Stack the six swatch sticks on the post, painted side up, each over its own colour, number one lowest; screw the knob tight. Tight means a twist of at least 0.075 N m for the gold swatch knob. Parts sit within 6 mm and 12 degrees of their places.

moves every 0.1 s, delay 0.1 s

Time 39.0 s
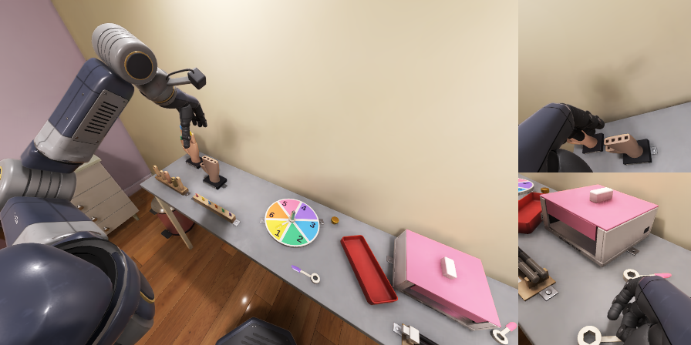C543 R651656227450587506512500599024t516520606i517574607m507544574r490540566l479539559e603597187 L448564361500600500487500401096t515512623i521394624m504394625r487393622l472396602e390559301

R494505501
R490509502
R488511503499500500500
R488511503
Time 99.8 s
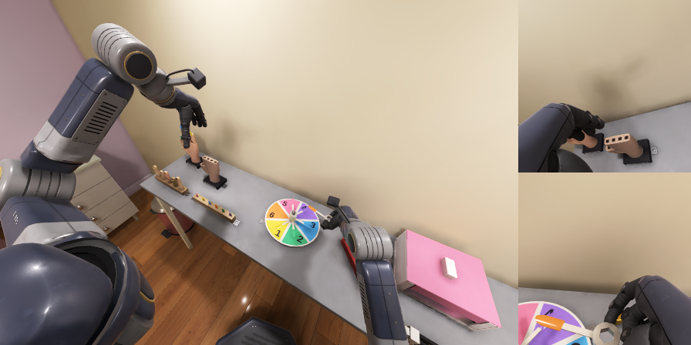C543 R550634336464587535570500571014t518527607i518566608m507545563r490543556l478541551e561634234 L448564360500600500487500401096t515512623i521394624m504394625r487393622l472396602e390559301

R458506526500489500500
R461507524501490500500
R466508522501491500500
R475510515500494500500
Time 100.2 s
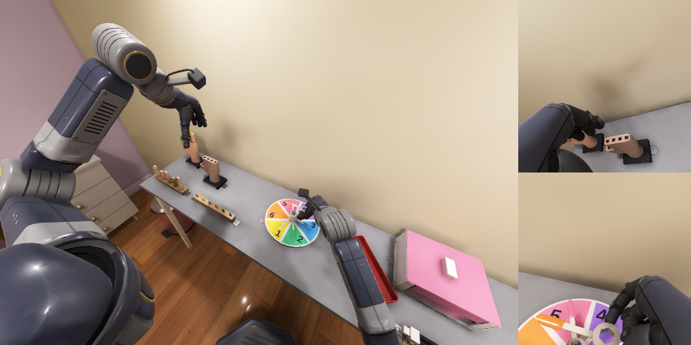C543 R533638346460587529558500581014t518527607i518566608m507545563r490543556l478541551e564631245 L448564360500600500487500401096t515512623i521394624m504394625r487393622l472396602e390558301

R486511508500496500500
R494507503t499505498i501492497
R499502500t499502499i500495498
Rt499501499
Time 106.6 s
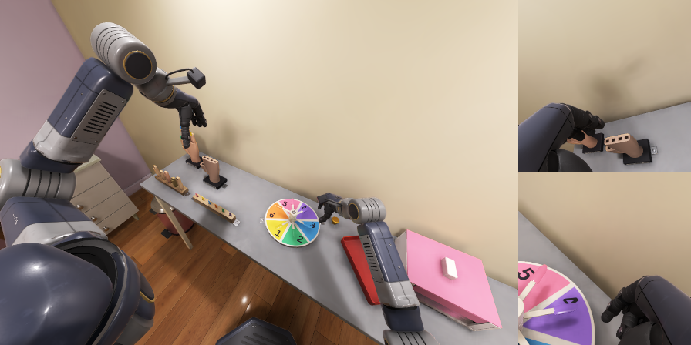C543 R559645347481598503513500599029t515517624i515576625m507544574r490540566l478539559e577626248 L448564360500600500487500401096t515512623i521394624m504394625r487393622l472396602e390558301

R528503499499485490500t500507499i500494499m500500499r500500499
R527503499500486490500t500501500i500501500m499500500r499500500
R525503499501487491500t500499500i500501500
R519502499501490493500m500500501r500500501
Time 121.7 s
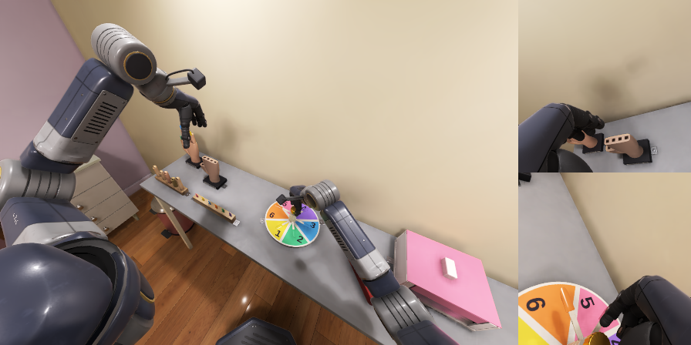C543 R527640350500600499486501599024t513518625i515571625m507544574r490540566l478539559e573619265 L448564360500600500487500401096t515512623i521394624m504394625r487393622l472396602e390559301

R495499490t503505499
R505498482
R514498487t500501500
R517499495
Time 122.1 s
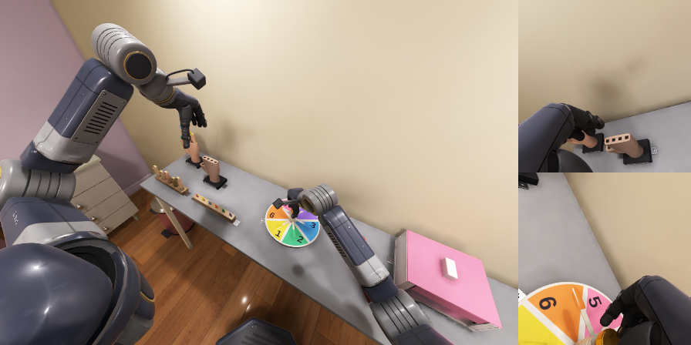C543 R528640346500600500486500599021t516523624i515573625m507544574r490540566l478539559e573621261 L448564360500600500487500401096t515512623i521394624m504394625r487393622l472396602e391559301

R518500498
R515500499i500496500
R506501508t499499500i500495499
R496501516
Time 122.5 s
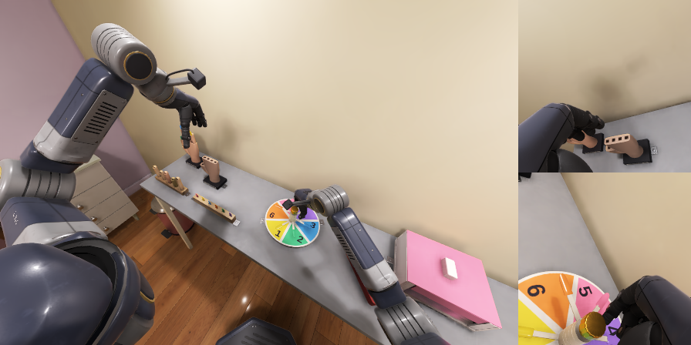C543 R534640347500600499486501599020t515523624i515572625m507544574r490540566l478539559e574621261 L448564360500600500487500401096t515512623i521394624m504394625r487393622l472396602e390559301

R488500511i500499500
R484500502
R483500499i500501500
R486499498t503504500e498497506
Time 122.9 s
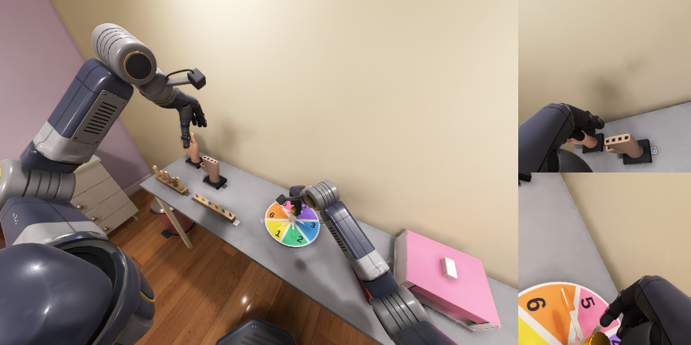C543 R527641350500600499486501599024t514518624i515571625m507544574r490540566l478539559e572620265 L448564360500600500487500401096t515512623i521394624m504394625r487393622l472396602e390559301

R495498490t502505500
R506498482
R513499486t500501500
R517499495
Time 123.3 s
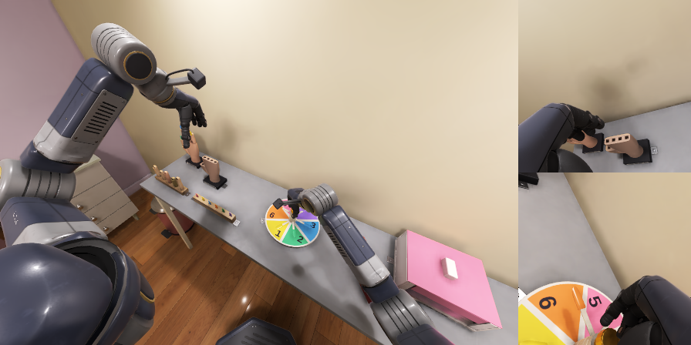C543 R528640345500600500486500599020t515523624i515573625m507544574r490540566l478539559e573621261 L448564360500600500487500401096t515512623i521394624m504394625r487393622l472396602e391558301

R519499499t500499500
R518500500i499496500
R510501509i499494500
R497502516i500495500
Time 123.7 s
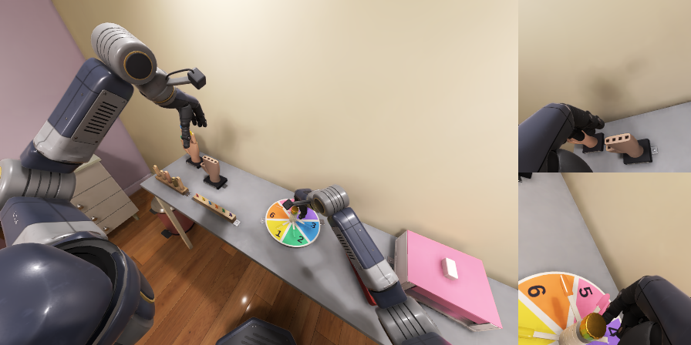C543 R534640347500600499486501599021t515522624i515572625m507544574r490540566l478539559e575621261 L448564360500600500487500401096t515512623i521394624m504394625r487393622l472396602e391558301

R487500511i500499500
R484499501
R483499499i500501500
R484499499t506502500
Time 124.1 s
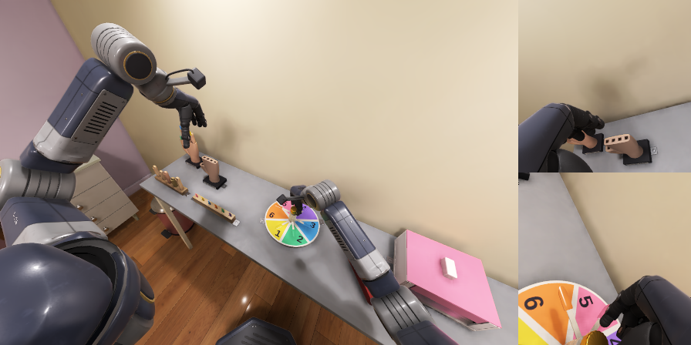C543 R529641350501600499487501599023t506519624i515571625m507544574r490540566l478539559e572619265 L448564360500600500487500401096t515512623i521394624m504394625r487393622l472396602e390558301

R496499493t511504501
R506500488t515506501
R508500491t512506500
Rt501501500
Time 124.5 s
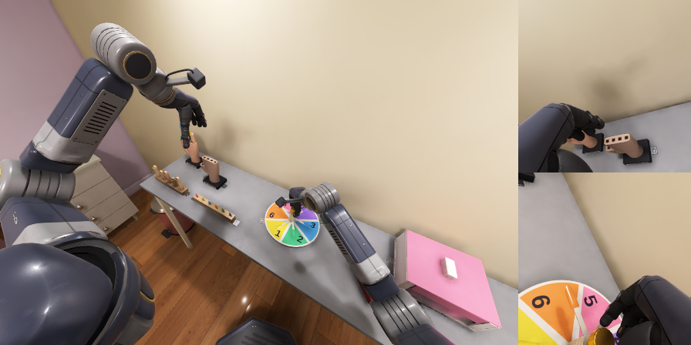C543 R530641348500600499486501599019t519523624i515571625m507544574r490540566l478539559e573621262 L448564360500600500487500401096t515512623i521394624m504394625r487393622l472396602e391558301

Rt497499500
hold
R501499499
Rt499501500i500499500
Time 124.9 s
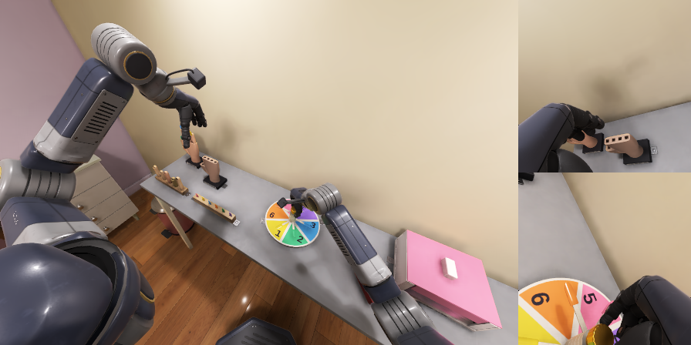C543 R530641348500600499486501599020t516523624i515571626m507544574r490540566l478539559e573621262 L448564360500600500487500401096t515512623i521394624m504394625r487393622l472396602e390558301

Rt499505500i500495500
Ri500495500
Rt500505500i500494500
Rt500505500i500500499
Rt500502499i500496499
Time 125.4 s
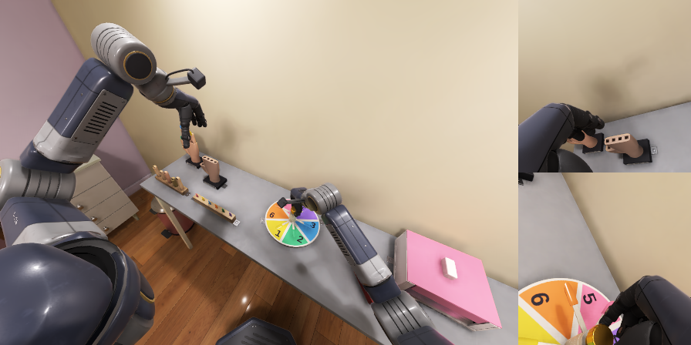C543 R530641348500600499486501599014t515528625i515569626m507544574r490540566l478539559e573621262 L448564360500600500487500401096t515512623i521394624m504394625r487393622l472396602e390558301

Rt500506498i501492498m500500499r500500499l501500499
Rt501509497i502487497m500500497r500500497l501500497
Rt501511498i502486497
Rm500500497r500500497l500500497
Ri501488497m500500497r500500497
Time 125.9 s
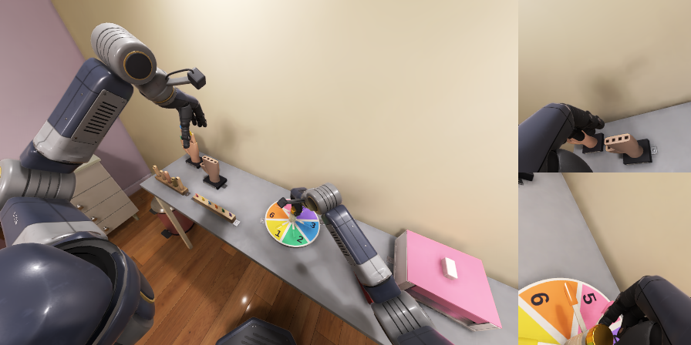C543 R530641348500600499486501599012t515528624i515567626m507544571r490540563l479540556e573621262 L448564360500600500487500401096t515512623i521394624m504394625r487393622l472396602e390558301

Rm500500497r500500497l500501498
Rt501510497m500500497r500500497l501501498
hold
Rm500500497r500501497l500501498
hold
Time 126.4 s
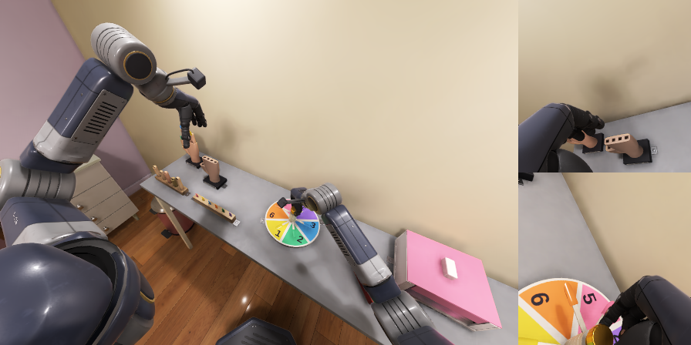C543 R530641348500600499486501599012t515528624i515567626m507544566r491541559l479541553e573621262 L448564360500600500487500401096t515512623i521394624m504394625r487393622l472396602e390558301

Rm500500497l500501498
Rr499501498l500501499
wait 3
Rt500510497m500501499r500501500
hold
hold
Ri502490498m500500501r500500501
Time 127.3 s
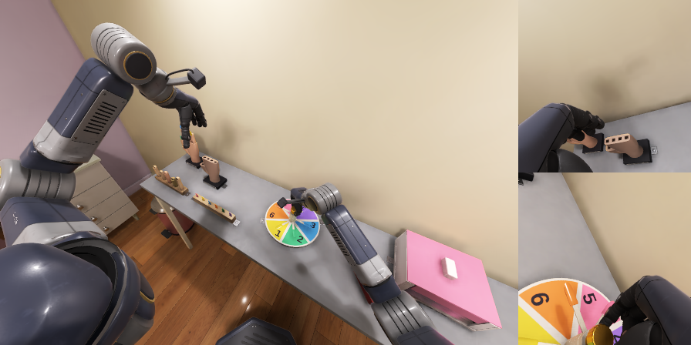C543 R530641348500600499486501599013t515528624i515567626m507545563r490542557l478542551e573621262 L448564360500600500487500401096t515512623i521394624m504394625r487393622l472396602e390558301

Rt500499500i500501500m500499502l500500501
Rt499495500i500505500m500499503r500499502l500499502
Rt495496500i504504500m500500503r500499502
Rt489500500i511500500r500499502l501499502
Rt485505500i515495500m500500502r500500502
Rt487508500i513492500l501500502
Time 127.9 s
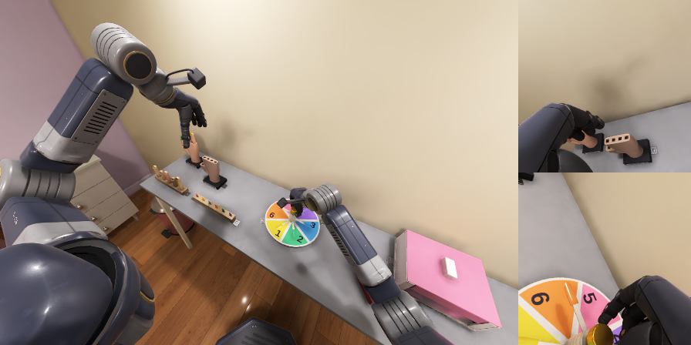C543 R530641348500600499486501599017t507525624i523570626m507545566r490541559l478541554e573621262 L448564360500600500487500401096t515512623i521394624m504394625r487393622l472396602e390558301

Rt495509500i505492499m500500502r500500501
Rt504511499i498489498r500500501l500500501
Rt509513499i493487497
Rt511508500i494490498r500500501
